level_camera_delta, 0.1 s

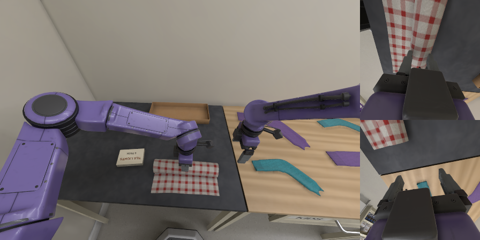R 247 499 311, 0 100 0, 8 0 100, 94. L 22 550 273, 0 100 1, 7 -1 100, 39. Base. Head 4 46. Camera 616, 0 72 70, 100 0 0

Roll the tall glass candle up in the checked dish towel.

R500500500 L497501464500500500500 B500500500
